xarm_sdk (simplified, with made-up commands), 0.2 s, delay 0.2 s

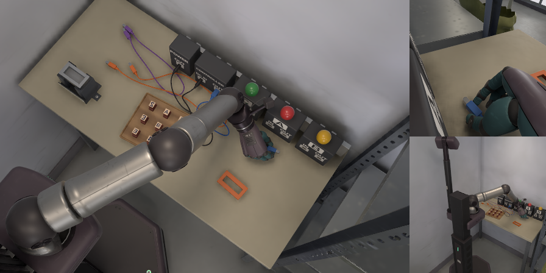R 627 -330 15, 36 -39 -85, -74 -67 0, 7, tips 15 31 125, 15 62 126, 7 43 74, -10 40 66, -22 39 60. Camera 183 -386 1461, 24 16 -96, 58 -81 0
arm.set_servo_cartesian([626.7, -330.4, 15.1, -180.0, -32.1, -47.8])
arm.set_gripper_position(61)
arm.move_thumb(15.3, 31.0, 124.7)
arm.move_index(15.2, 62.4, 125.8)
arm.move_middle(6.6, 43.4, 73.9)
arm.move_ring(-9.8, 40.0, 66.0)
arm.move_little(-21.6, 38.8, 59.9)

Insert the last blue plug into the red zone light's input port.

arm.set_servo_cartesian([626.6, -330.4, 14.9, -180.0, -32.1, -47.8])
arm.set_gripper_position(4)
arm.move_thumb(15.4, 40.0, 122.0)
arm.move_index(16.6, 53.4, 123.1)
arm.move_middle(6.6, 43.4, 71.9)
arm.move_ring(-9.8, 40.0, 64.0)
arm.move_little(-20.6, 38.8, 57.9)
